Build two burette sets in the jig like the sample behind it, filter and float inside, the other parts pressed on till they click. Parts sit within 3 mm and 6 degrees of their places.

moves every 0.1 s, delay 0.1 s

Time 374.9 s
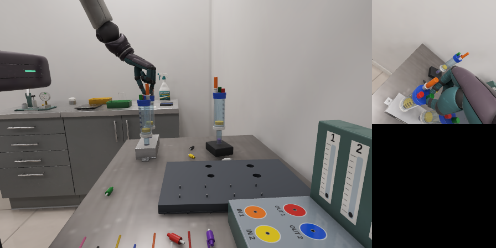C514 R466514456504600498600496506001t515535625i516558626m506544566r490541559l478540554e417391405

R493499501499510498500
R490499502499513497500
R490499503499515496500
R490499503499515496500
R490499502499516496500
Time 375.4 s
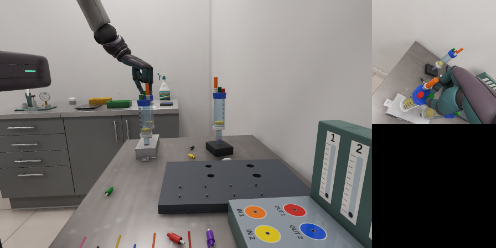C514 R464514457507600497599493491001t515535625i516558626m506544566r490541559l478540554e415393408

R490500502498516496500
R490501502499515496500
R492504502499510497500
R495504501
R498503499
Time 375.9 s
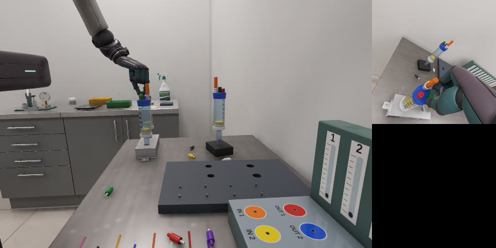C514 R460515458511599493595488473001t515535625i516558626m506544566r490541559l478540554e413396414

R499502498500501500500
R502501497501501501500
R504500495502500502500
R505500493503500503500
R506500492504500503500
